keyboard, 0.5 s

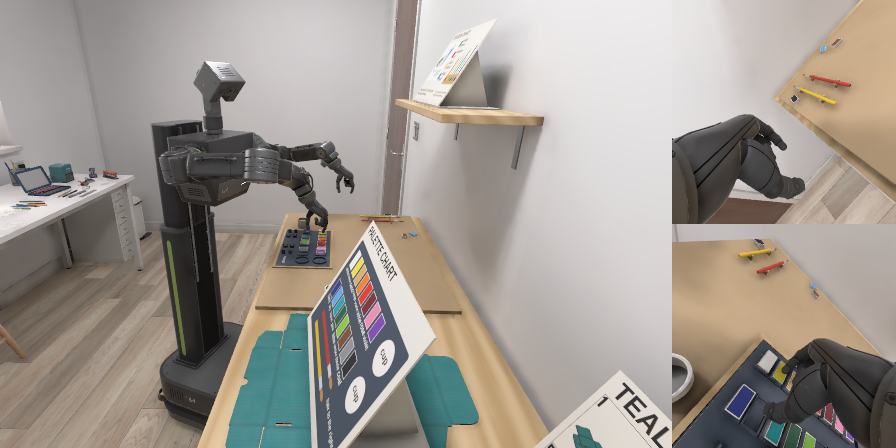R -61 516 1299, -18 98 0, 98 18 -1, 28, tips 12 12 105, 12 69 106, 5 37 62, -9 34 56, -18 33 50. L 55 464 1639, 0 100 0, -99 0 16, 27, tips 13 -12 105, 13 -67 105, 5 -36 62, -8 -34 55, -18 -33 50. Base. Camera 563, 1 36 93, 100 -3 0

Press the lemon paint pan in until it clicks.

R> a1 r18 s4 x4 index 0 -3 -2 L> x1
